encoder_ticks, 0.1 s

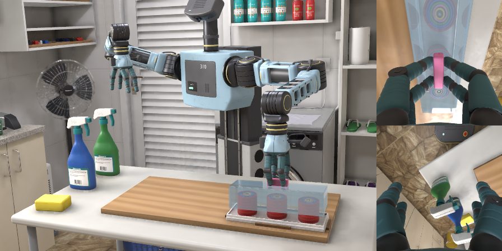R joints 112 52 -83 117 114 -105 -20, 373 -170 1168, 0 0 -100, 0 100 0, 112, tips 19 -66 131, 19 66 131, -19 66 131, -19 -66 131. L joints 79 99 -87 85 -91 78 16, 356 631 966, 6 7 -100, 87 49 9, 9, tips 19 12 130, 19 -14 131, -19 -14 131, -19 12 130. Torso joints 734. Base. Camera 1339 1514 1414, -59 -78 -21, -79 61 -4
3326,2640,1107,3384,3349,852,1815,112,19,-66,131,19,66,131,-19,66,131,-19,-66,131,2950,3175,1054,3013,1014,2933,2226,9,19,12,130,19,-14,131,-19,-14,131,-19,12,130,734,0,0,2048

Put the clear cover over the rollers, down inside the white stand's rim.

3325,2641,1107,3384,3349,852,1815,112,19,-66,131,19,66,131,-19,66,131,-19,-66,131,2946,3180,1050,3023,1012,2919,2232,0,19,-7,121,19,17,113,-19,16,113,-19,-16,113,735,0,0,2048
